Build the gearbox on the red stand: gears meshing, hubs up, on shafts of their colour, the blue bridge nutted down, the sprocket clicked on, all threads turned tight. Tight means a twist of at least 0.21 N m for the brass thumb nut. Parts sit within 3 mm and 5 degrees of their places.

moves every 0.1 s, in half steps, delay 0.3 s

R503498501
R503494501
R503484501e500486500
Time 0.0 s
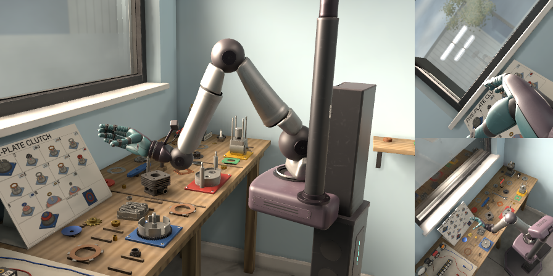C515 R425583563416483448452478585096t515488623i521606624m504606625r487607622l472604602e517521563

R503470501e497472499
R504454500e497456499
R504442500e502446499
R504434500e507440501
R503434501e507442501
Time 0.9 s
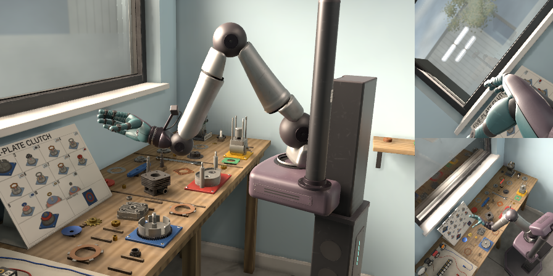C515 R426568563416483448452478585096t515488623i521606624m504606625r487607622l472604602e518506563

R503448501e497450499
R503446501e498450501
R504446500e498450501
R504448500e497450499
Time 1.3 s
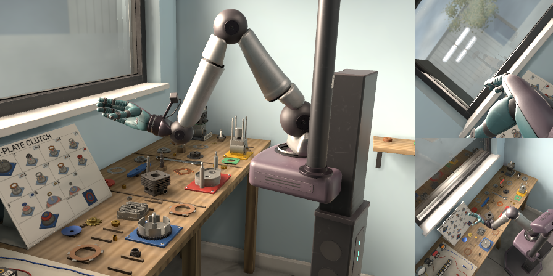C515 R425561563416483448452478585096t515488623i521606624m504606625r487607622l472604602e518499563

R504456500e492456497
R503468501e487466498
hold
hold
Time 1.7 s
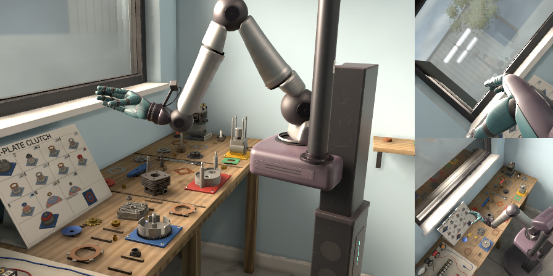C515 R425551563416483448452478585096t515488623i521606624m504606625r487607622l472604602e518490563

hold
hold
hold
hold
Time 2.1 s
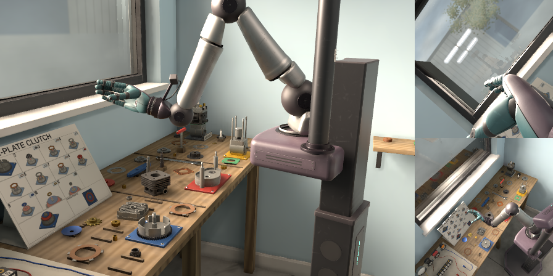C515 R425548563416483448452478585096t515488623i521606624m504606625r487607622l472604602e516486563

R505496509502500499500t500506501i500494501m500493500r500493500l500495503
R508496520503500494500t500512501i500488501m500488500r500488500l500491505
R512510545515502481500i500486501m500488500r500488500
R515528569528506463500t500513500i500488500m500488500r500488500l501490504
R518544590547512444500t500512500i500489500m500488500r500488500l501490503
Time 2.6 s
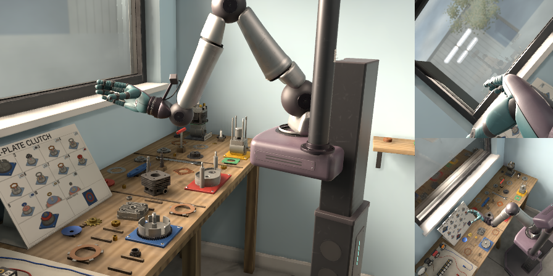C515 R425548563416484448452478585096t515491624i521602625m504603625r488603622l472602604e517486563

R520550598560516428500t500513500i500489500m500488500r500488500l501491502
R520552600569518424500t500513500i500489500m500488500r500488500l500486501
R520554595572522422500t500511500i500488500m500488500r500488500l500488500e556472469
R518558595577526426500t500509500i500495500m500493500r500495500l500490500e520494440
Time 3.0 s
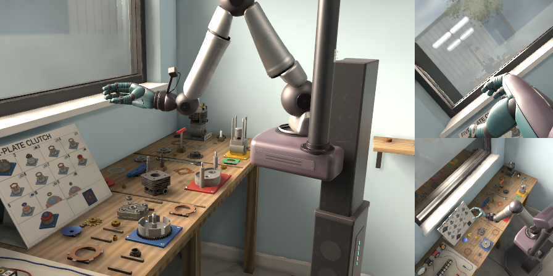C515 R427554576414515452450474582064t515507624i521586626m504587625r488587622l473589609e523481565

R516564595580528433500t500502500i500495500m500495500r500495500l500496500
R517572602574526448500t500502500i500497500m500497500r500497500
R518578608562520463500t500502500m500498500
R519580619538512478500t501517497i500490498m500495499
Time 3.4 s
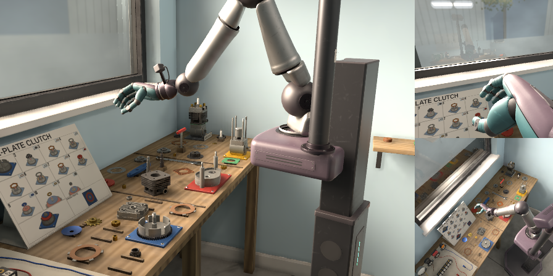C515 R431567594428568483446462575040t515520624i521574626m504574625r488575622l473575609e533475561

R522582628514506484500t500506499i500496499m500498499
R522584633494500480500t500499500i500502500m499500500
R521584631482498469500m500502501
R516582627478496453500
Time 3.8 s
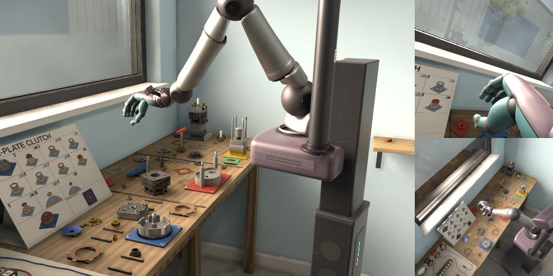C515 R434583618447583516443451566023t516530623i521566624m504570625r488572622l473574609e517486555

R515580625479498439500
R514572619486500438500
R515564607491500444500
R514548578495500460500
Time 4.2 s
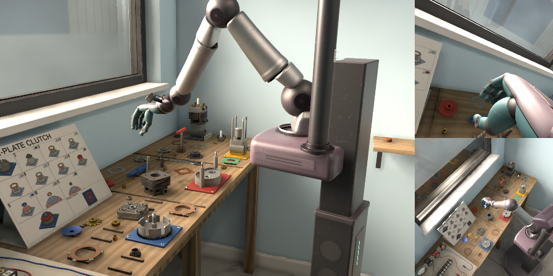C515 R437598638465593506434471569033t515523624i521571625m504572626r488572622l473574609e513489574

R511538551498500474500
R506526524
R505520509500500496500
R502510504
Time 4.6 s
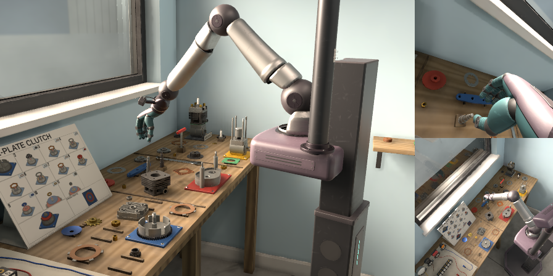C515 R440609655496600500429497570034t515523624i521572625m504572626r488572622l473574609e515495600

hold
hold
hold
hold
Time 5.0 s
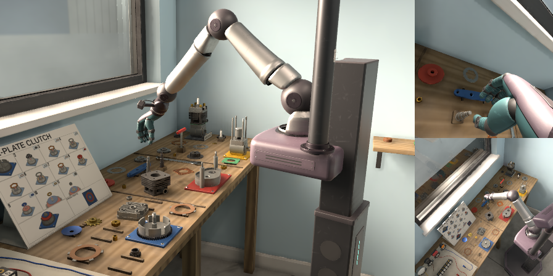C515 R441613657500600500429500570034t515523624i521572625m504572626r488572622l473574609e514499603

hold
R504496498
R505496497
hold
R504498500
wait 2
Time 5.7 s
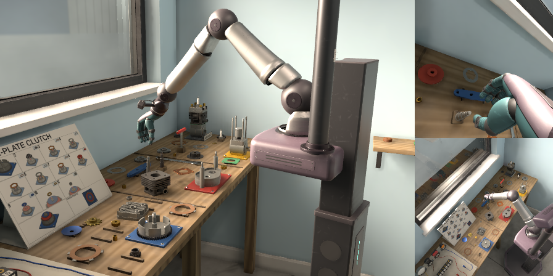C515 R441613657500600500429500570034t515523624i521572625m504572626r488572622l473574609e514499603

R503512501
R505528502
R505554502501500497500
R505572502
R504588500
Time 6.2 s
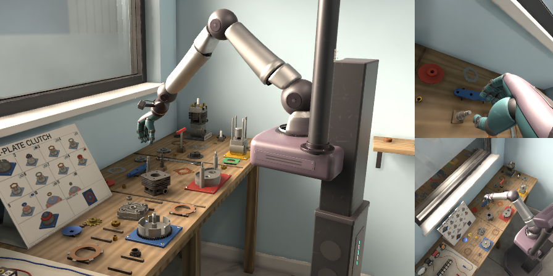C515 R441614657500600500429500570034t515523624i521572625m504572626r488572622l473574609e514499603

R504590500
R504582498
R503568501
R503548501
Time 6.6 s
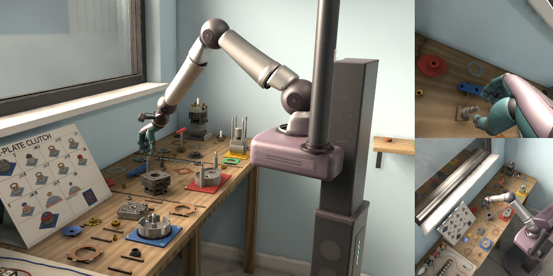C515 R442627657501600500429501570034t515523624i521572625m504572626r488572622l473574609e508506604

R503530501
hold
hold
hold
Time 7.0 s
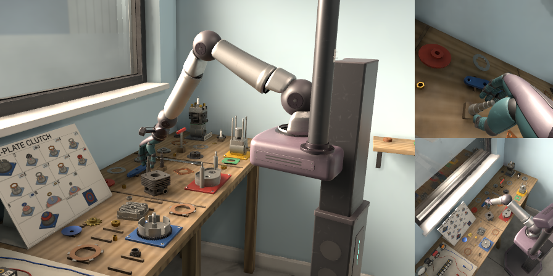C515 R442639657501600500429501570034t515523624i521572625m504572626r488572622l473574609e502516603

hold
R503500501
R502500504
hold
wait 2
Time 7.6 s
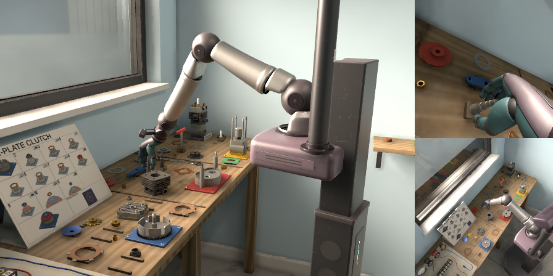C515 R442640657501600500429501570034t515523624i521572625m504572626r488572622l473574609e501517603

Rt500505500i500494500m500493499r500494500l500495500
Rt500511500i500488500m500487499r500488500l500489500
Rt500511500i500488500m500488500r500488500l500489500
Ri500495500m500496500r500494500l500492500
Rt500502499i500498499r500495500l500494500
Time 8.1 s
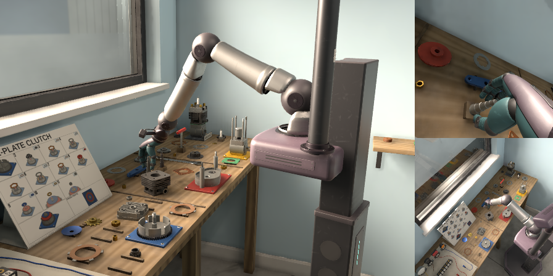C515 R442640658501600500429501570029t515525624i521569625m504568625r488569622l473572610e502518603

Rt501506498i500497499m500500499
R503496501t501509497i500494498m500498499
R503488501t500505499i500497499m500499500
R503478501i500496499m500498500r500498500l500498500
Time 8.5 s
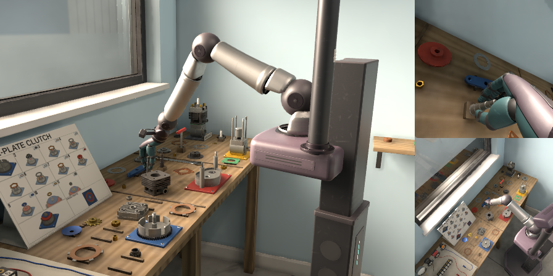C515 R442640658501600500429501570014t515533624i521561625m504561625r487559622l472561610e502518603

R502464499t500505499i499495499m500497499
R507456496502500504500
R535458489509500513500t501507498i499495499m500496499r500499500l500499500e490470442
R566470479518502527500t501509497i500494498e461490387
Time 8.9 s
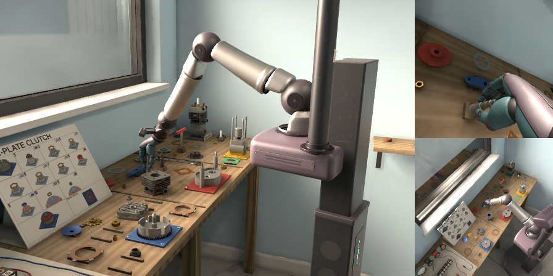C515 R442638658501600500429501570012t515534624i521560625m504561625r488557622l472559610e503515604

R593478472528502542500t501510497
R603480473538504552500t501510497i500493498
R615478478544504554500t501511497i499493498m501495498r500499500l500499500
R631476479539504541500e460576437
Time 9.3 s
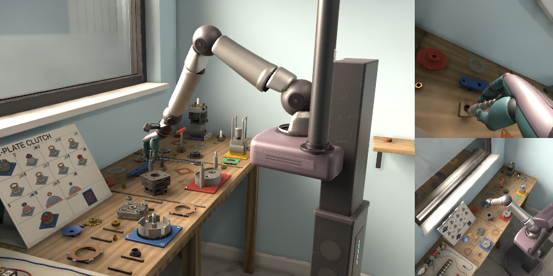C515 R446633656494600505429492570011t515534624i521560625m504560625r488555622l472557610e501511595

R645474476524506519500e482540469
R647476475494506485500e514464502
R640480474466506457500e551394530
R628490478450504443500e577364557
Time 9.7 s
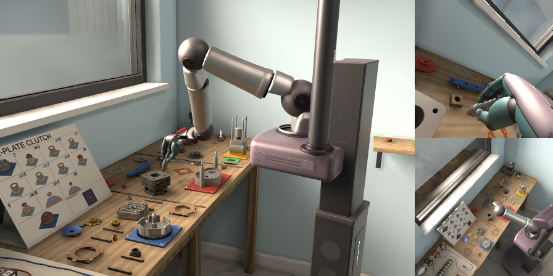C515 R465629652465590527438456565010t515534624i521559625m504560625r488555622l472557610e491522575

R615502483448502444500e583378569
R587514489464502460500e558428560
R556520495481500476500
R528522497
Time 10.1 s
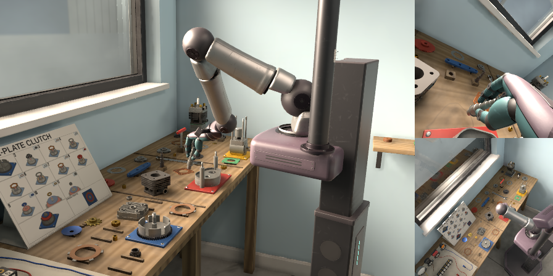C515 R489626647482597517434475571010t515534624i521559625m504560625r488554622l472556610e497510577

R512516498
R504510500
hold
R503500501
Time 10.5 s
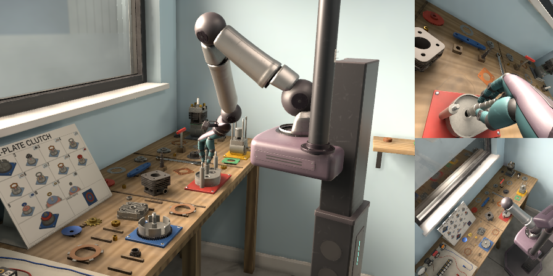C515 R502629645500600501433500574010t515534624i521559625m504560625r488554622l472556610e504502586

hold
hold
R504500498504500503500
R504502498507500505500
R504504498
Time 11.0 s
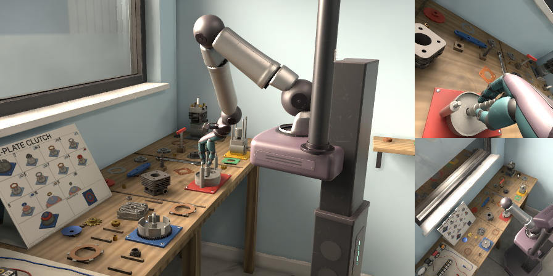C515 R502630645501600500432500574010t515534624i521559625m504560625r488554622l472556610e503504586

R502504499
R502506499503500501500
R502510499
R502514499
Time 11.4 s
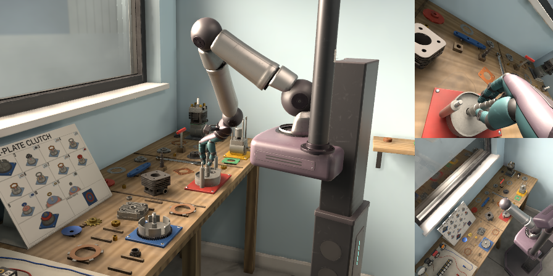C515 R502631645499600503432496574010t515534624i521559625m504560625r488554622l472556610e501506585

R502516499
R503516501
R503516501
R503514501
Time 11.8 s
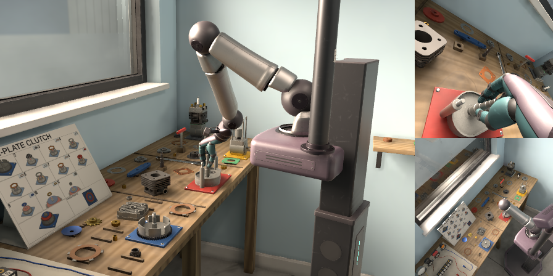C515 R502633645499600504432496574010t515534624i521559625m504560625r488554622l472556610e499509585

R503510501
hold
hold
R503500501t500508497i500495498m500496498
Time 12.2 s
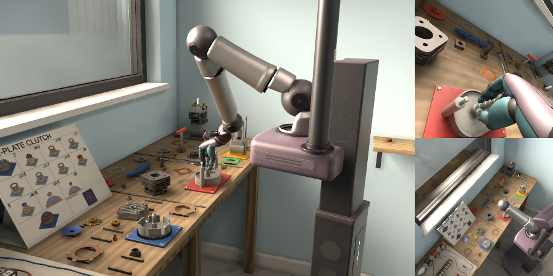C515 R502636645498600504432496574010t515534624i521559625m504560625r488554622l472556610e498512586

R503498501t500503499i500498499m500499499
Rt500499500i500501500m500501500r500501500l500501500
Rt500497500i500504500m500504500r500504500l500504500
Rt500495500i500505500m500505500r500506500l500506500
Rt500490500i500511500m500510500r500512500l500514500
Rt500492500i500508500m500507500
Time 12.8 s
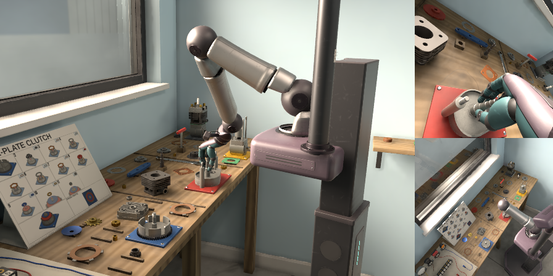C515 R502636645498600504432496574013t515533624i521560625m504560625r488555622l472557610e498512586

Rt500495500i500505500r500510500
R502498499t500499500r500505500l500503499
R502492499t500498500i500501500m500502500r500505500l500503500
R502482499
